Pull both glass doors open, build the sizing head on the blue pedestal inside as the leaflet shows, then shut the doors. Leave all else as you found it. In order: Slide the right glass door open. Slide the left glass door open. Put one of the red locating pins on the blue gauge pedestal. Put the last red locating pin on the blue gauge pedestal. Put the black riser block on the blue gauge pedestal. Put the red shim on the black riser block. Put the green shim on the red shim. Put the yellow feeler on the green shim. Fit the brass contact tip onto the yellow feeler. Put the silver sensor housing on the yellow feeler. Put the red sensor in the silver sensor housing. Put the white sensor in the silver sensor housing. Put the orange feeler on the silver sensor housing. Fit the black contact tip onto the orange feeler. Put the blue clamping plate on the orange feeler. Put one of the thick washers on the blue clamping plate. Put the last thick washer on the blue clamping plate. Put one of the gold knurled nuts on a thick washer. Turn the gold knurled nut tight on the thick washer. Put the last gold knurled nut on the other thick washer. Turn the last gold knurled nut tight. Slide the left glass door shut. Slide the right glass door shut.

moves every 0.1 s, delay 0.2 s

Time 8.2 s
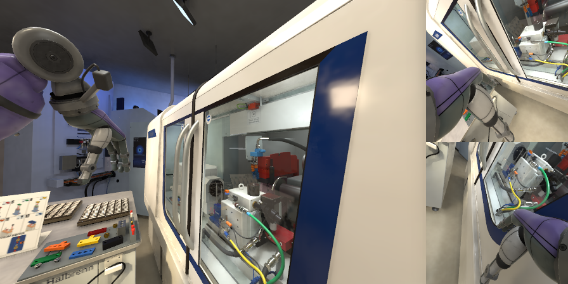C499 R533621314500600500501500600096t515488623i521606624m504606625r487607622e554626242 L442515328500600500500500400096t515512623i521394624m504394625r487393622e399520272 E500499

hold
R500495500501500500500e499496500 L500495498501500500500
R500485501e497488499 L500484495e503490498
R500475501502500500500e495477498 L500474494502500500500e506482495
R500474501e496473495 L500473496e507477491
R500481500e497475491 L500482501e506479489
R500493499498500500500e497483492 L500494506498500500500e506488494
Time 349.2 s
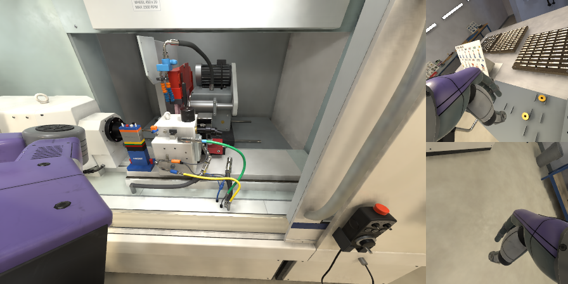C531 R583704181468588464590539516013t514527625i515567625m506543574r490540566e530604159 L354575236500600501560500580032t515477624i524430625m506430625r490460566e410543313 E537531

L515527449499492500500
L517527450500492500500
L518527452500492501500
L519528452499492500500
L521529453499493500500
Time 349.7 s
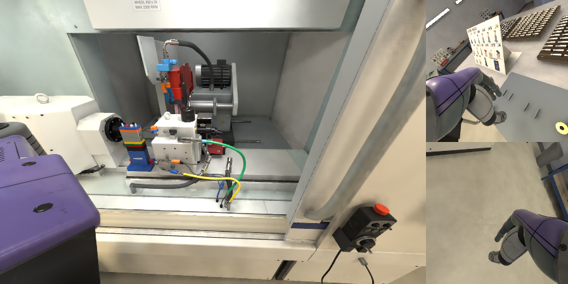C531 R583704181468588464590539516013t514527625i515567625m506543574r490540566e530604158 L362589210500600501547499588032t515477624i524430625m506430625r490460566e397537298 E537531

L522528453499493500500
L521527456499493500500
L519524461499493500500e486497459
L516521468500494500500e490498464
L513516474500495501500
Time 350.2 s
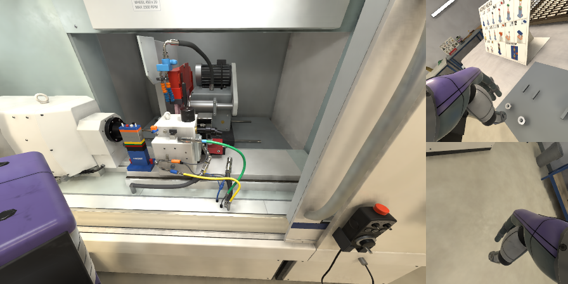C531 R583704181468588464590539516013t514527625i515567625m506543574r490540566e530604159 L373603186500600500535500594032t515477624i524430625m506430625r490460566e387535277 E537531

L507509486
L503503495499499500500
hold
hold
hold
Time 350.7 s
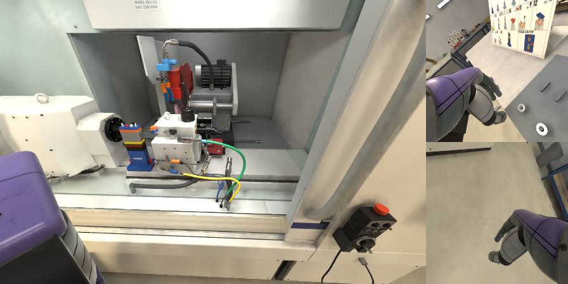C531 R583704181468588464590539516013t514527625i515567625m506543574r490540566e530603158 L377609177500600500530500596032t515477624i524430625m506430625r490460566e385535269 E537531

hold
L492512502
L486523505
L483530506501499500500
L486528505
L490523503
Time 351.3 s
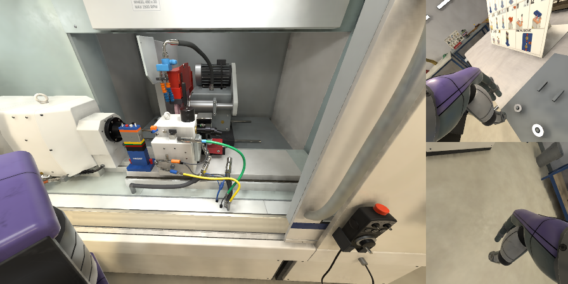C531 R583704181468588464590539516013t514527625i515567625m506543574r490540566e530604158 L373615178500600500529500596032t515477624i524430625m506430625r490460566e385537268 E537531

L494520502
L497516501
L499515500
L500510500
hold
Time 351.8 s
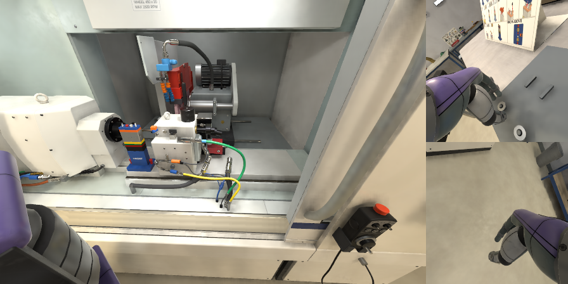C531 R583704181468588464590539516013t514527625i515567625m506543574r490540566e530603158 L369626180500600501529499596032t515477624i524430625m506430625r490460566e385541266 E537531

hold
hold
Lt500496500i500505500m500505500
hold
Lt500496500i500505500m500505500
Lt500496500i500505500m500505500
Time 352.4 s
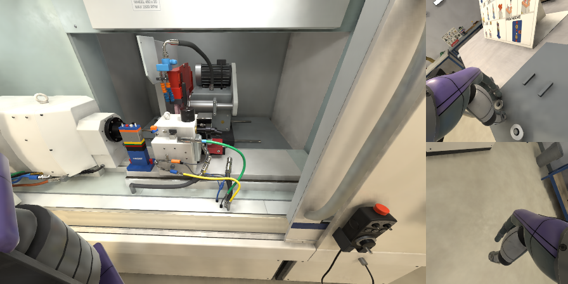C531 R583704181468588464590539516013t514527625i515567625m506543574r490540566e530603158 L369627180500600501529499596028t515475624i524432625m506432625r490460566e385541265 E537531

Li500505500m500505500
Lt500497500i500505500m500505500
Lt500496500i500505500m500505500
Lt500499500i500506500m501500500
Lt500497499i499502499m500502499r500500499
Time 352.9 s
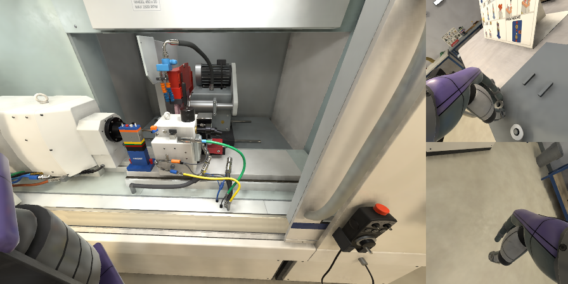C531 R583704181468588464590539516013t514527625i515567625m506543574r490540566e530603158 L369627180500600501529499596017t515471624i524439626m506439626r490460566e385541265 E537531

Lt501491497i499503498m500504497r500500497
Lt501490497i499503498m499506497
Lm500505498r500500497
Li499505498r500500497
Lr500500497
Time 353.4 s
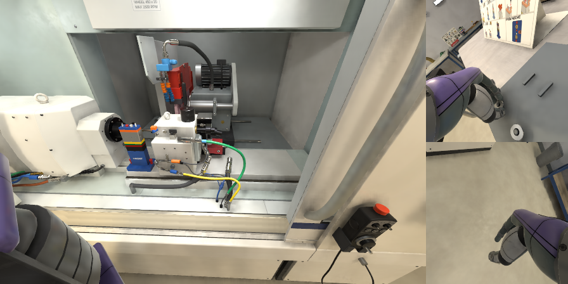C531 R583704181468588464590539516013t514527625i515567625m506543574r490540566e530604158 L369627180500600501529499596014t516469624i524440625m506440625r490460564e385542265 E537531

Lm500505498r500500497
hold
Li499505499r500499497
L500493500
L500480500
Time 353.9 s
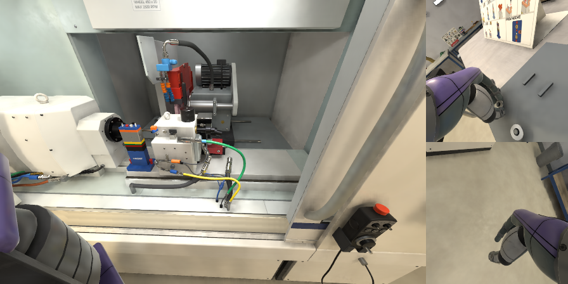C531 R583704181468588464590539516013t514527625i515567625m506543574r490540566e530604158 L369627180500600501529499596014t516469624i524441625m506440625r490460559e385542265 E537531

L499465503500501500500r500499498
L498453508
L494454520500505500500
L489462537500511500500t500489497i499506498m500506498r500499499
L485473549500514499500t500488497m500507498
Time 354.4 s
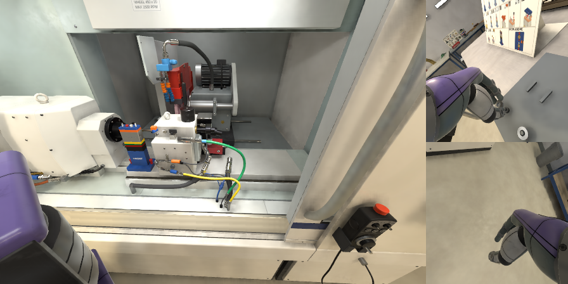C531 R583704181468588464590539516013t514527625i515567625m506543574r490540566e530604158 L369612182500600500530500595014t516469624i524441625m506440625r490458556e386536275 E537531

L483479554500515499500t500487497
L483480554500515500500m499507497
L483480554500516500500
L483479554501515500500t501487496
L483480554501515500500
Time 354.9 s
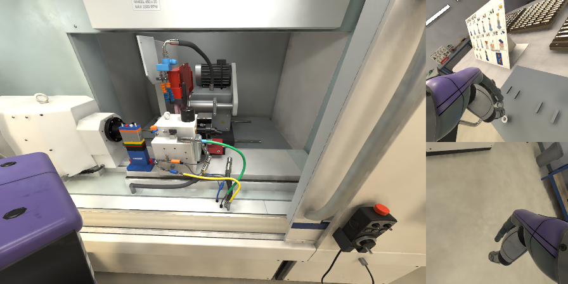C531 R583704181468588464590539516013t514527625i515567625m506543574r490540566e530604158 L361599207500600499553501585013t515469624i524441625m506440626r490457555e397538299 E537531

L485480554500515500500
L487480555500515500500e529514528
L489480556501515500500
L492481557501516500500
L495482558500517500500
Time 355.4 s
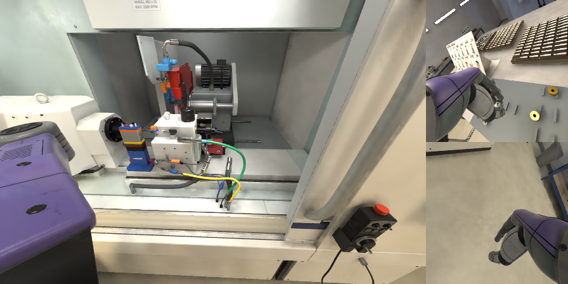C531 R583704181468588464590539516013t514527625i515567625m506543574r490540566e530604158 L353588235500600499573501568012t516468624i524441625m506441625r490457555e412544315 E537531

L498483557500516500500
L501483559501517500500
L505484557501517500500
L508484558501517500500
L511485556500517500500
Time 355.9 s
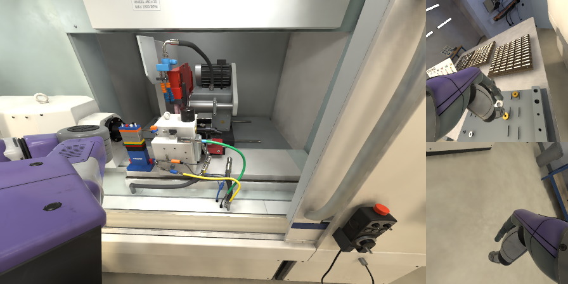C531 R583704181468588464590539516013t514527625i515567625m506543574r490540566e530604158 L352579265500600499590501544012t516468624i524441625m506441625r490457555e428549324 E537531

L515487556500517499500e531507510
L518488555501517499500e531507508
L520489554501517500500
L522489555501517500500
L523490555501517500500
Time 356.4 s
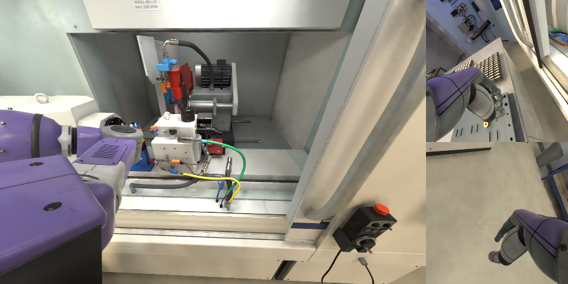C531 R583704181468588464591539516013t514527625i515567625m506543574r490540566e531604159 L359572294500600499599500515012t516468624i524441625m506441625r490457555e445552330 E537531

L522491556501518500500
L520492555500517500500
L520492556500517499500
L519492557500517499500
L517493557501518500500
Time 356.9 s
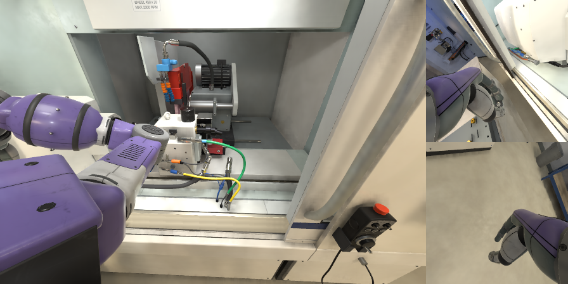C531 R583704181468588464590539516013t514527625i515567625m506543574r490540566e530604159 L371567323499600499599501485012t516468624i524441625m506441625r490457555e459552332 E537531

L516494559501518500500
L515495557501518500500
L514495558501519500500
L513495558501519500500
L512495558501518500500
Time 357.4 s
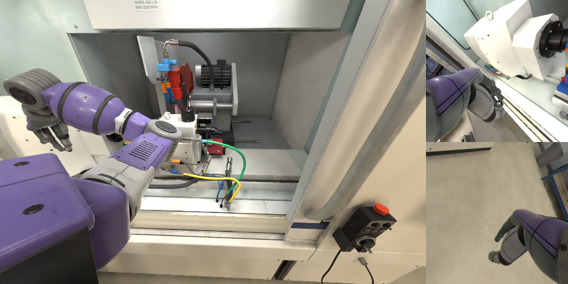C531 R583704181468588464590539516013t514527625i515567625m506543574r490540566e530604159 L379564352500600499589500454012t516468624i524441625m506441625r490457555e465549332 E537531

L510496558501517500500
L510497559501518500500t499488496i498507498
L509497559501518500500
L508497557501517500500
L506497555501517500500
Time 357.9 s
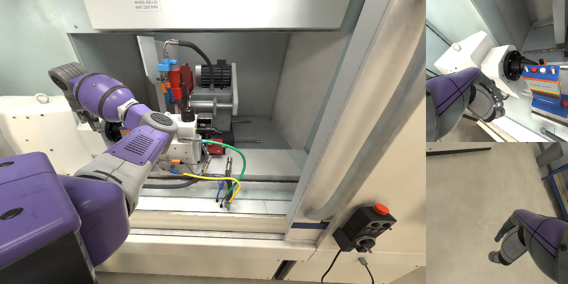C531 R583704181468588464590539516013t514527625i515567625m506543574r490540566e530604159 L385562383500600499570499428013t515469624i524441625m506441625r490457555e459542333 E537531

L505498547502515500500
L504498537502512500500
L503499525502508500500
L500499512
hold
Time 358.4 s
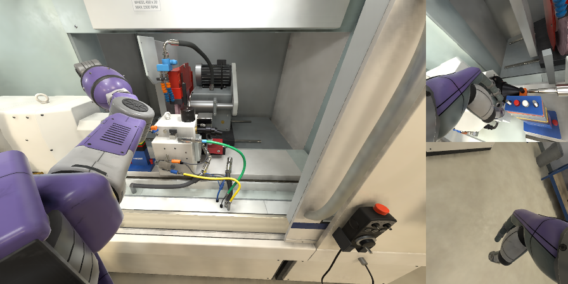C531 R583704181468588464590539516013t514527625i515567625m506543574r490540566e531604159 L389561407500600499548499412013t514469624i523441625m506441625r490457555e444533331 E537531

hold
hold
L500508500t502487496i499506498
L500514501
L500516501
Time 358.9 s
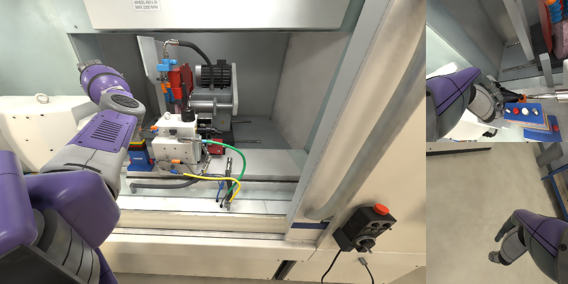C531 R583704181468588464590539516013t514527625i515567625m506543574r490540566e530604159 L389561409500600500547500412013t514469624i523441625m506441625r490457555e444533331 E537531

L500513501
L500508500
L500503500
hold
hold
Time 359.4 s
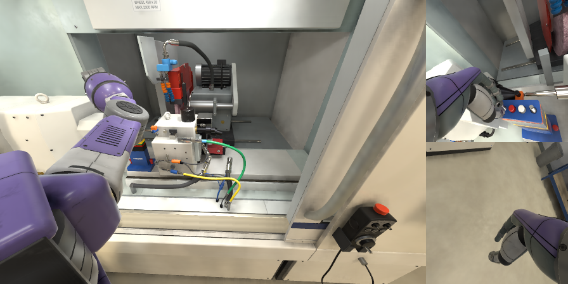C531 R583704181468588464590539516013t514527625i515567625m506543574r490540566e530604159 L389567409500600500547500412013t515469624i524441625m506441625r490457555e445537331 E537531

L501500499
L502501499
hold
hold
hold
L499501500
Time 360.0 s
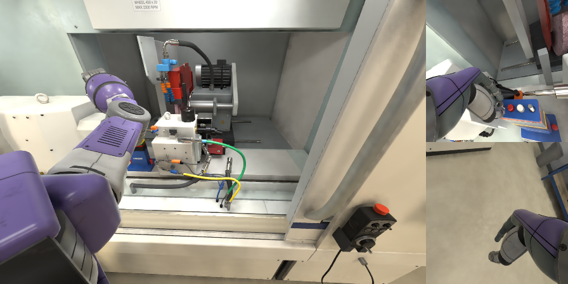C531 R583704181468588464590539516013t514527625i515567625m506543574r490540566e530604159 L390567409500600500547501412013t515469624i524441625m506441625r490457555e446537332 E537531

hold
L500502500
L500502500
L500502500
L500502500t500488496
hold
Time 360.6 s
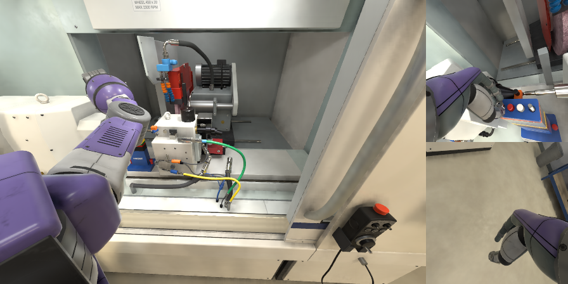C531 R583704181468588464590539516013t514527625i515567625m506543574r490540566e530604159 L389568409500600500547501412013t515469624i524441625m506441625r490457555e446538332 E537531

hold
hold
hold
hold
hold
L501501500
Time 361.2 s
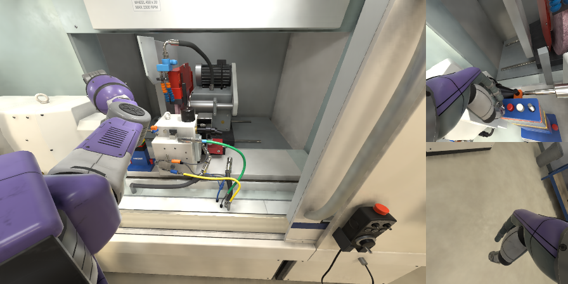C531 R583704181468588464590539516013t514527625i515567625m506543574r490540566e530604159 L389568409500600500547501412013t515469624i524441625m506441625r490457555e446538332 E537531

hold
L501502500
hold
L500502500
hold
hold
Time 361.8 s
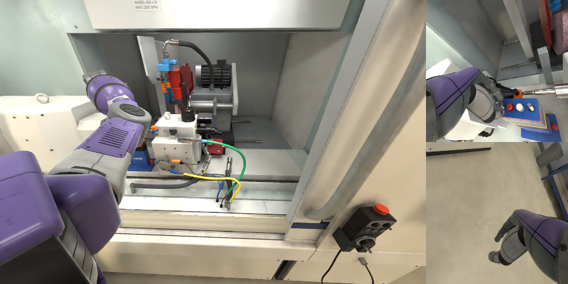C531 R583704181468588464590539516013t514527625i515567625m506543574r490540566e531604159 L389569409500600501547501412013t515468623i524441625m506440625r490457555e446538332 E537531

L501502500
hold
hold
L500502500
hold
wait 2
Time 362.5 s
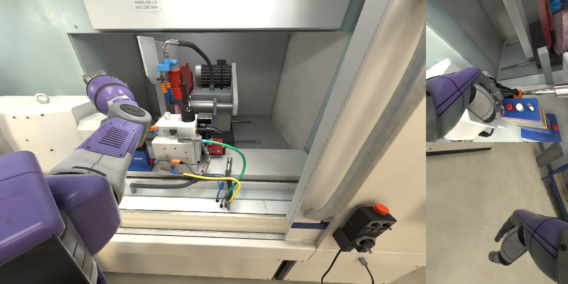C531 R583704181468588464590539516013t514527625i515567625m506543574r490540566e530604159 L389569409500600501547501412012t515468623i524441625m506440625r490457555e446538332 E537531

L499502501
hold
L500501500
hold
hold
L500500500
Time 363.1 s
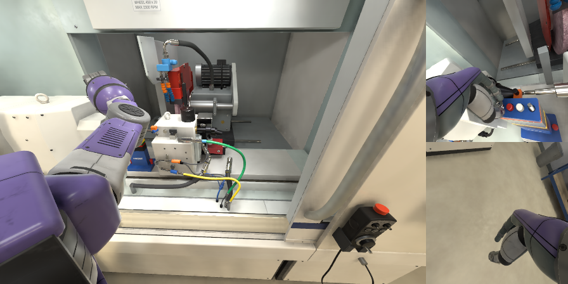C531 R583704181468588464590539516013t514527625i515567625m506543574r490540566e531604159 L389569409500600500547500412013t515469623i524441625m506440625r490457555e446538332 E537531

hold
hold
L500501500
L500502500
L500503500
L500503500
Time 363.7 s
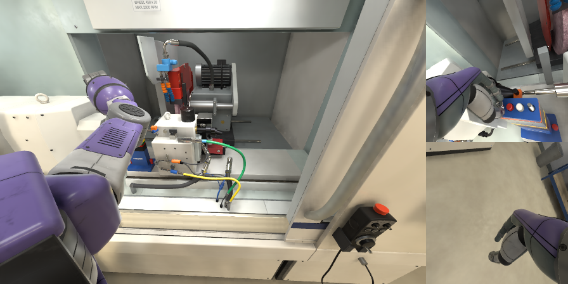C531 R583704181468588464590539516013t514527625i515567625m506543574r490540566e530604159 L389569409500600500547500412013t515469623i524441625m506440625r490457555e445538332 E537531

L500503500
L500503500
L500503500
hold
hold
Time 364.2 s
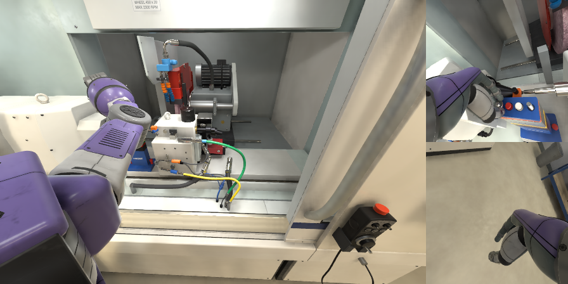C531 R583704181468588464590539516013t514527625i515567625m506543574r490540566e530604159 L389571409500600500547500412013t515469623i524441625m506440625r490457555e446539332 E537531

hold
Lt501494499i499504499m500504499
Lt500501500i500501500m500501500
Li500499500m500499500
Lt500501500i500498500m500498500
Lt500501500i500497500m500497500
